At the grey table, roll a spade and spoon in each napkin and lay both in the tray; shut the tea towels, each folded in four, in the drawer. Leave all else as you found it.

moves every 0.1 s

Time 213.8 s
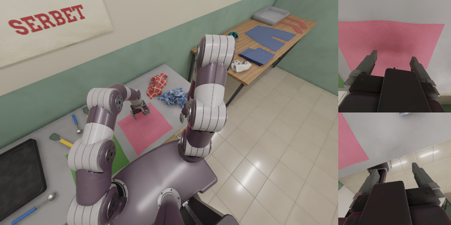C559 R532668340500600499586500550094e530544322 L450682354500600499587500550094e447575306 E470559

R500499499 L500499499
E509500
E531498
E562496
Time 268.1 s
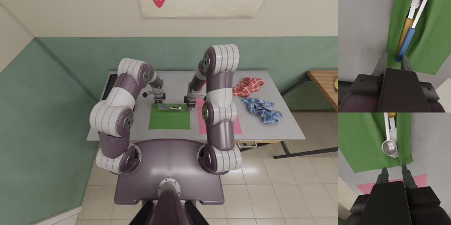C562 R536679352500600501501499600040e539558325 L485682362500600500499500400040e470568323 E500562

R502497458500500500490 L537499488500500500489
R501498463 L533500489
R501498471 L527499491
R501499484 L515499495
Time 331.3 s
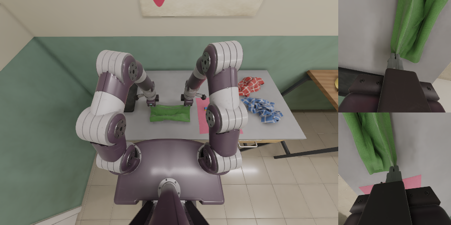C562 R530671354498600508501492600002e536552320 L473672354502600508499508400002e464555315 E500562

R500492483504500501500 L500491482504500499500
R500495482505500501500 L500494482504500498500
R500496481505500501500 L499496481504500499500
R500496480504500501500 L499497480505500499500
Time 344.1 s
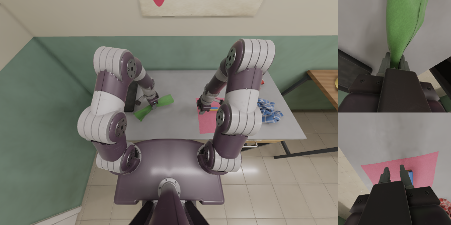C562 R554671342500600501501499600030e552548316 L470669352501600500556499417026e464553314 E500562

L453495523500482501500
L452495524501482501500
L453496523501482501500
L454496523500482501500
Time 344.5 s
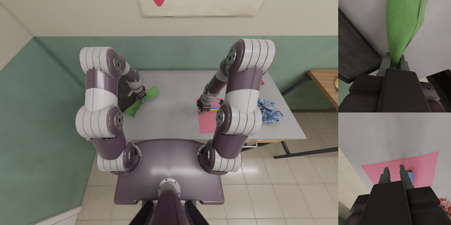C562 R554671342500600501501499600030e552548316 L450667363501600500577499436026e452555319 E500562

L457497523500482501500
L459499522500482501500
L461500522501484501500
L462501523503486501500
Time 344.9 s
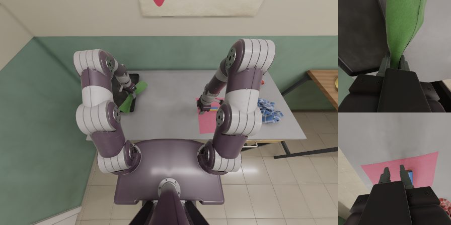C562 R554671342500600501501499600030e552548315 L432667373501600500590499457026e442560323 E500562

L461502524503487501500
L460504524503487501500
L461505524503488501500
L462506524503488501500
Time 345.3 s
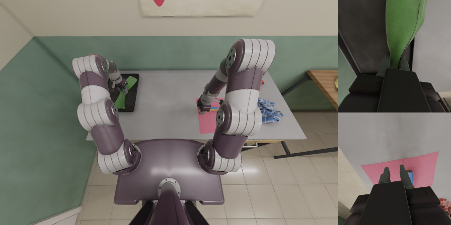C562 R554671342500600501501499600030e552548315 L415670384500600504597501476026e433569328 E500562

L465506522503487501500
L470506519503487501500
L476505516503488501500
L482503512503489501500
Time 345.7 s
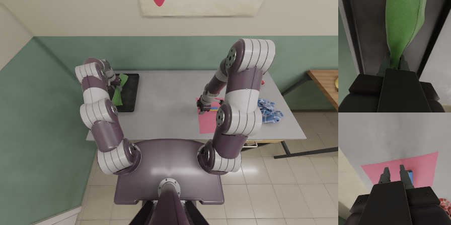C562 R554671342500600501501499600030e552548315 L403673392498600507600502495026e426579332 E500562

L491501506502493501500
L498499502
L501499500
hold
hold
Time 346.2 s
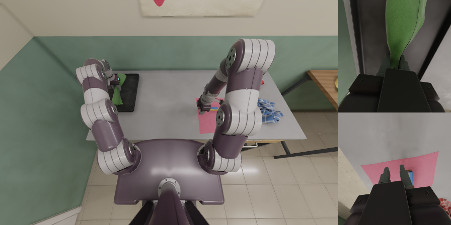C562 R554671342500600501501499600030e552548315 L401673393497600508600503499026e425581332 E500562

L501504499498500499500
L501510499497500498500
L500514500496500498500
L501514500496500499500
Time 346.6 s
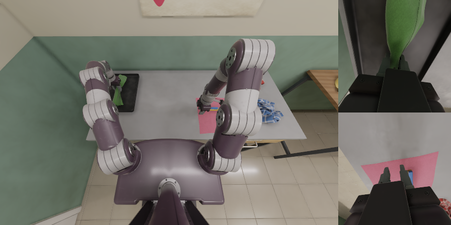C562 R554671342500600501501499600030e552548315 L401677394500600504600500499026e424587334 E500562

Re500501500 L505512499e501512507
L510510499499500500500e504506505
L514508498e506504504
L515506498499499500500e507503503
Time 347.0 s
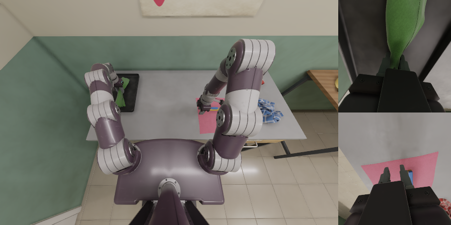C562 R554670342500600501501499600030e552548315 L405683393500600501600500499026e425590336 E500562

L514504499e506502503
L513504499e506501502
L512503499e506500502
L512502498e506499502
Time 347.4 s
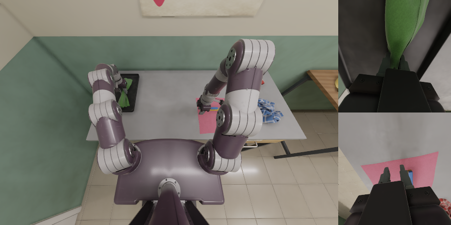C562 R554671342500600501501499600030e552548315 L410685393500600500600500499026e428591337 E500562

L510501499e505500502
L507501499e503501501
L504500499
hold
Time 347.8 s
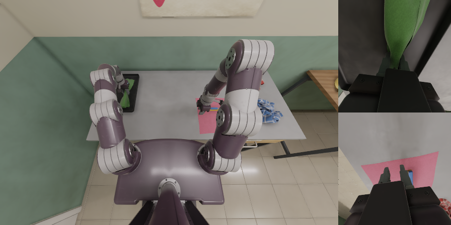C562 R554671342500600501501499600030e552549316 L413687393500600500600500499026e430591337 E500562

hold
hold
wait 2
L495490498500500506500
L490482497500500513500
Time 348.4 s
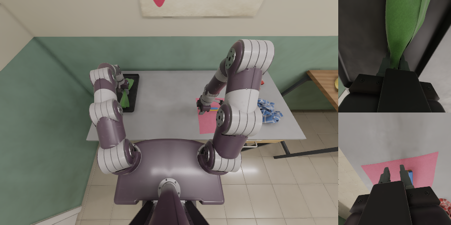C562 R554671342500600501501499600030e552549315 L412684393494600500600506499026e431589337 E500562

L488479497500500516500
L487481496500500517500
L485485496500500517500
L484490497500500517500
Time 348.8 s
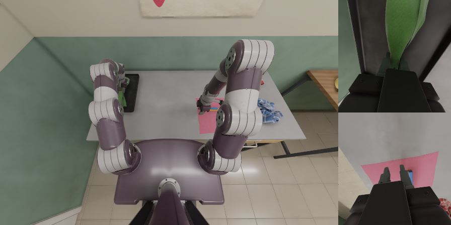C562 R554671342500600501501499600030e552549316 L405678392469595501595531499026e435582336 E500562

L483493497500500518500
L483493497500500518500
L484494497500500518500
L486494497500499518500
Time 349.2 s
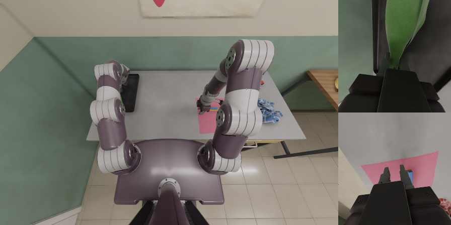C562 R554671342500600501501499600030e552549316 L398676391446584501584554499026e439583337 E500562

L489494498500499518500
L491496498500500516500
L496501498500500510500
L500506499500500504500
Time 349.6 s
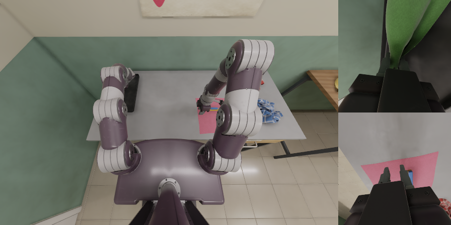C562 R554671342500600501501499600030e552549316 L395675391431572501572569500026e442588338 E500562

L503511499
L504513499
L508510499500500497500
L512507499500500493500
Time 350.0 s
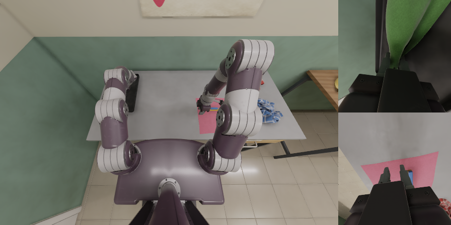C562 R554671342500600501501499600030e552549315 L397681391433574500574567499026e443592339 E500562

L514505499500501492500
L514504499500501491500
L513504499500500488500
L512504500500500486500
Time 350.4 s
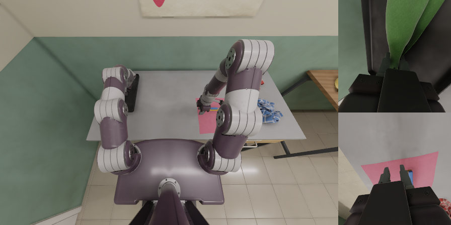C562 R554671342500600501501499600030e552549316 L403683391446584501584554499026e442589339 E500562

L511503500500500485500
L510503500500500485500
L510502501500500484500
L509502501500500485500
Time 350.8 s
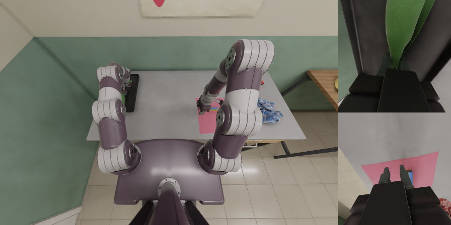C562 R554671342500600501501499600030e552549316 L408685392466594500594534499026e438587338 E500562

L508502501500500486500
L507502500500500486500
L507502501501500487500
L507501501501500487500
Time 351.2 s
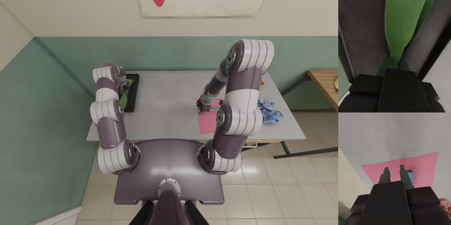C562 R554671342500600501501499600030e552549316 L411687392486599501599514499026e434588338 E500562

L506501500500500487500
L505501500500500488500
L504500500500500492500
hold
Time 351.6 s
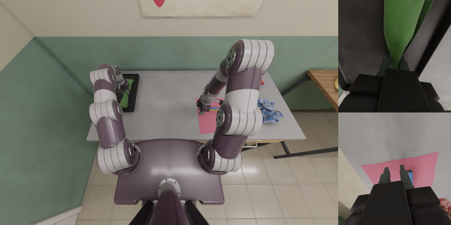C562 R554671342500600501501499600030e552549316 L413687393501600500600499499026e430590337 E500562

hold
hold
L500499499500500500506
hold
L500500499500500500520
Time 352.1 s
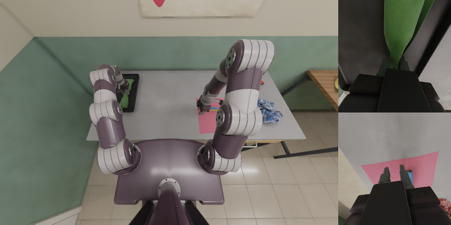C562 R554671342500600501501499600030e552549316 L413687393501600500600499499041e429591337 E500562

hold
L500498499
L501494498501500500500
L501489497502500500500
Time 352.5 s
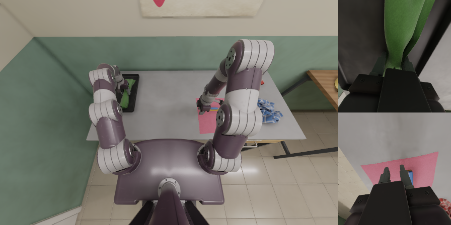C562 R554671342500600501501499600030e552549315 L413686393501600501600499499046e429590337 E500562

L501482498503500500500
L501478497502500500504
L501478497502500500500
L501481497502500500500
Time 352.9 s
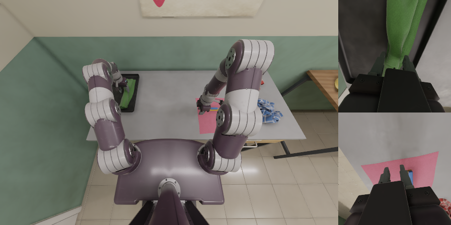C562 R554671342500600501501499600030e552549316 L413677392501600505600499499050e430581335 E500562

L501488498
hold
hold
hold
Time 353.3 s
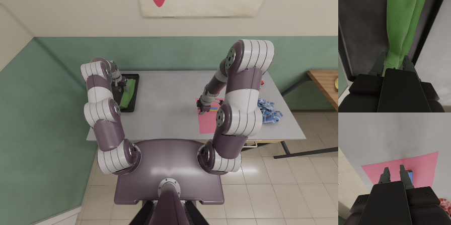C562 R554671342500600501501499600030e552549316 L413675392501600505600499499050e430579334 E500562

hold
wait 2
R503500500 L505498496500508501497
R506501501500500500503 L510498493500516501500
R510502502 L514498491500518501497
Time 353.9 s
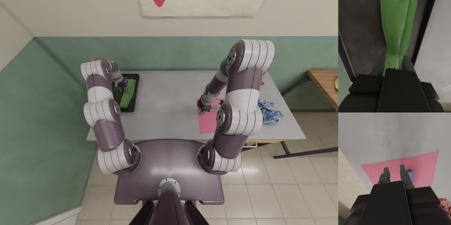C562 R555672342500600501501499600033e553549316 L415675391500600505599500487047e431577333 E500562

R512502503 L517498490500518500497
R513502504 L521497488499518500500
R514502505 L523497486499518501500
R516503506 L525497484500519501500
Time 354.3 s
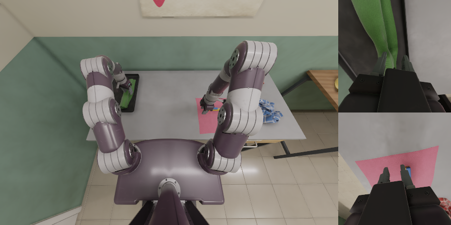C562 R561673344500600500501500600033e557551317 L424675386501600504592501460044e436572331 E500562

R517503506500500499503 L527497483499519500496
R518503506 L528497483499518500500
R519503506500500500500 L529498482499518500500
R519504506 L530498482499518500500
